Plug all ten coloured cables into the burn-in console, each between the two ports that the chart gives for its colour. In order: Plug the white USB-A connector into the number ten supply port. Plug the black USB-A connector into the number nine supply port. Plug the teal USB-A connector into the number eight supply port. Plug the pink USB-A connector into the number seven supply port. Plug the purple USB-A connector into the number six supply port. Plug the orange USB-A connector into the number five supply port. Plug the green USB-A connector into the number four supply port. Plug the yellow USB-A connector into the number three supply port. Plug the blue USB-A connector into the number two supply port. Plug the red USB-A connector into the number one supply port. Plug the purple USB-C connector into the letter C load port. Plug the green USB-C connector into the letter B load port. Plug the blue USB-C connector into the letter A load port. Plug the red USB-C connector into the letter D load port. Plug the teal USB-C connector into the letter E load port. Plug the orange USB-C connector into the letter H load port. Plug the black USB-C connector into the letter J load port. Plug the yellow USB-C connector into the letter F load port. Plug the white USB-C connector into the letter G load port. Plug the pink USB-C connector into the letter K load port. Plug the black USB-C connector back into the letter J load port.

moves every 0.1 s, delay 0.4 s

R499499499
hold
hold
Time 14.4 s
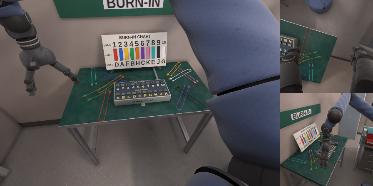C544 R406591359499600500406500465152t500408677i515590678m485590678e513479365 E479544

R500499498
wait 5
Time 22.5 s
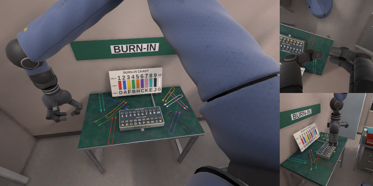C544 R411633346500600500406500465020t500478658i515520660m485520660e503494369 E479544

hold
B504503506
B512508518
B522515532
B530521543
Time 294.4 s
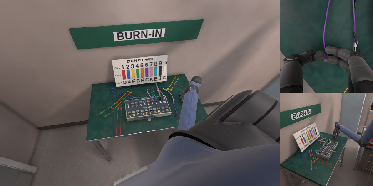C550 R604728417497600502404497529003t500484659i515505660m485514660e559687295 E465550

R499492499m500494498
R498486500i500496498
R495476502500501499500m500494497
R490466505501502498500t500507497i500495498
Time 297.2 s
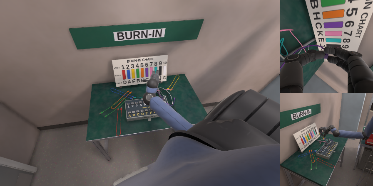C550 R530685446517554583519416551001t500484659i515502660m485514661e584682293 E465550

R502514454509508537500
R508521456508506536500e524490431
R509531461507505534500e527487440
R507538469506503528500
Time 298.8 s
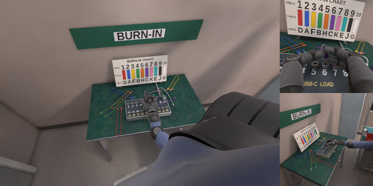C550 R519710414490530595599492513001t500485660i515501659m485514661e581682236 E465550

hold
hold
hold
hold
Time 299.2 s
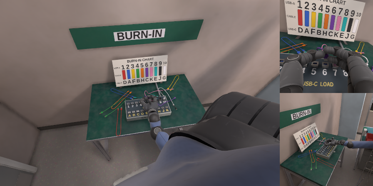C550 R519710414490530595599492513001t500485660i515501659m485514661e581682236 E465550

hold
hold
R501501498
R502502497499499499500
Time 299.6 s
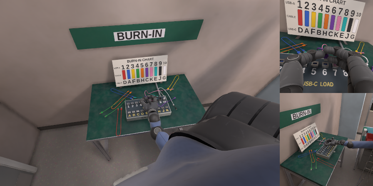C550 R519710414490530595599492513001t500485660i515501659m485514661e581682236 E465550

R502503496499498499500
R502503495498497499500
R502503495498497499500
R502502495498497499500
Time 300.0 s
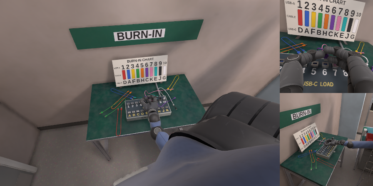C550 R519710414490531595599492513000t500485660i515501659m485514661e581682236 E465550

R501502496499498499500
R501501498499498499500
R500500499
R500500500
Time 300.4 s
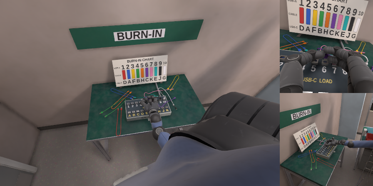C550 R519711413487533594598490517000t500485660i515501659m485514661e586681236 E465550

hold
R499498498
hold
R500499499
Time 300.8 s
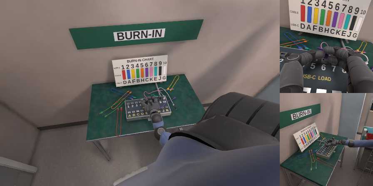C550 R519712412485534593598490519000t500485659i515501659m485514661e587681236 E465550

hold
hold
hold
R499499499
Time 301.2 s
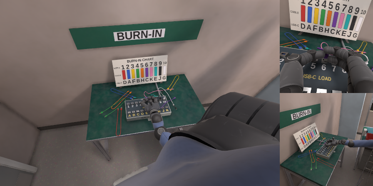C550 R519712412485534593598490519000t500485659i515501659m485514661e587680236 E465550

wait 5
R500500500
hold
R499499499
hold
hold
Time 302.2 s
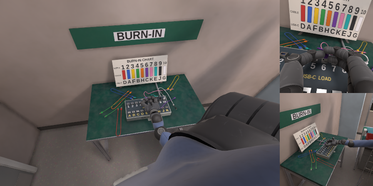C550 R519712412485534593598490519000t500485659i515501659m485514661e587681236 E465550

R500499499
hold
hold
R499498499
R499497499501501500500
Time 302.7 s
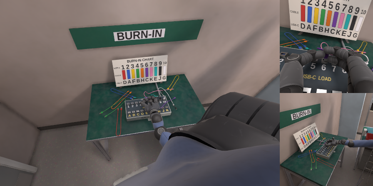C550 R519712412485534593598490519000t500485659i515501659m485514661e587681236 E465550

R498496499
R498497499
R499499500
hold
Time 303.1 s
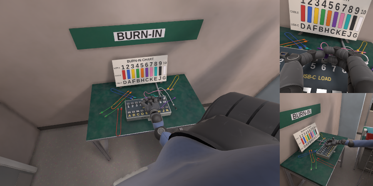C550 R519712412486534593598490519000t500485659i515501659m485514661e587681236 E465550

R500499500
R500499500
R499500500
hold
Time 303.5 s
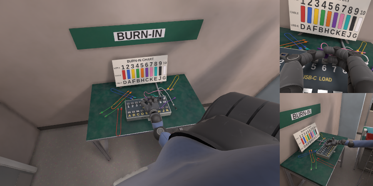C550 R519712412486534593598489519000t500485659i515501659m485514661e586681236 E465550

hold
R500499500
R500500500
hold
R500499499
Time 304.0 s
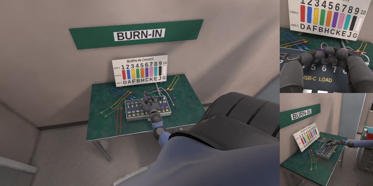C550 R519712413486534593598489519000t500485659i515501659m485514661e586681236 E465550

hold
hold
hold
hold
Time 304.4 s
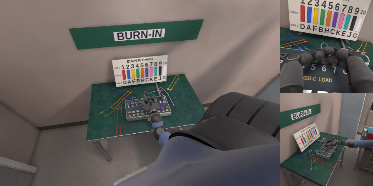C550 R519712413486534593598489518000t500485659i515501659m485514661e586681236 E465550

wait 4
R499499500500499500500
hold
R499499500500501500500
R499500499501502500500
R498500499
R498499499500499500500
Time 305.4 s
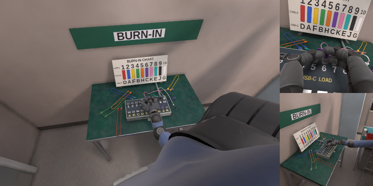C550 R519712413485534593598489519000t500485659i515501659m485514661e586681237 E465550

hold
R500499499500500502500
R500499499500499504500
R501499499500499506500
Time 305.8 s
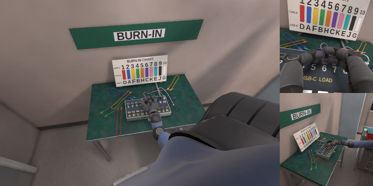C550 R519712413487533593598489518000t500485659i515501659m485515661e585681236 E465550

R502500500499501507500
R502500500499503507500
hold
R500499499500499502500
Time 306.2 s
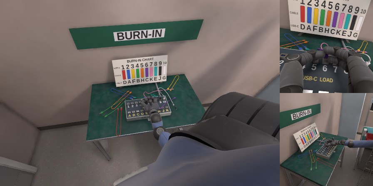C550 R519712413484533593598493519000t500485659i515501659m485515661e587681236 E465550

hold
hold
hold
hold
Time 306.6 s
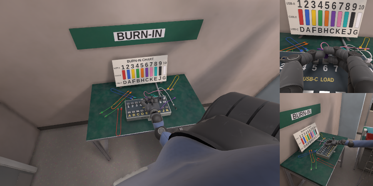C550 R519713413484533593599501517000t500485659i515501659m485515661e586681235 E465550

R499499500499499499500
R499499499497499499500
R499499499495500500500
R499499500494502500500
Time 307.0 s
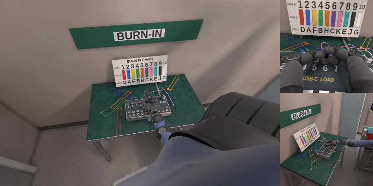C550 R519713413483533593598502518000t500485659i515501659m485515661e587681235 E465550

R499499499494502499500
R499499499495500499500
R499500499497498499500
R499500499498498500500
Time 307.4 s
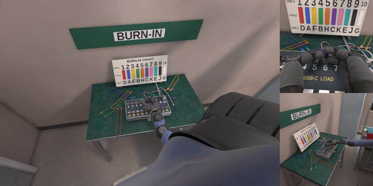C550 R519713413484539590599502517000t500485659i515500658m485515661e586681236 E465550

R499501498
R499501498500502500500
R499501498
R499501499500499500500
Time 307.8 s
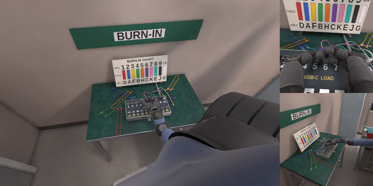C550 R519713413483544588598502518000t500485659i515500658m485515661e588681238 E465550

R499502499
R500502499500501500500
R499502498
R499503499
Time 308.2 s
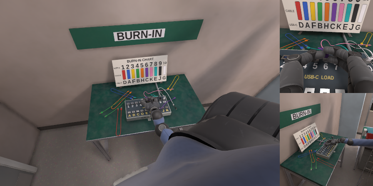C550 R519713413484544588598502517000t500485659i515500658m485515661e587681238 E465550

R499503499500499500500
hold
hold
hold
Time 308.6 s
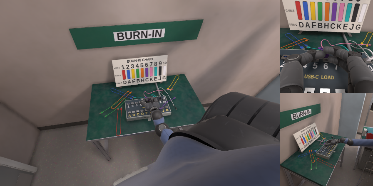C550 R519714413484544588599502517000t500485659i515500658m485515661e586681238 E465550

hold
R499503499500499500500
R499504499
R499504499500502500500
R499505499
